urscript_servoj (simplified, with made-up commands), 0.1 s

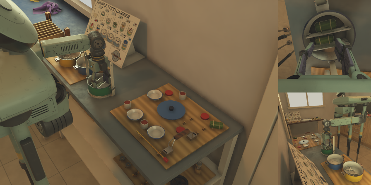R joints -96 99 88 110 81 89 -112, 582 299 842, 0 0 -100, 99 13 0, 64. Torso joints 614. Base. Camera 36 -776 1742, 46 63 -63, 80 -59 0
servoj([-1.6744, 1.7249, 1.5319, 1.9272, 1.4097, 1.5515, -1.9550])
rq_move(120)
set_torso([0.614])
set_base([0.000, 0.000, 0.0000])

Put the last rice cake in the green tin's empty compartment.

servoj([-1.6689, 1.7655, 1.4793, 1.9139, 1.3541, 1.5881, -1.9522])
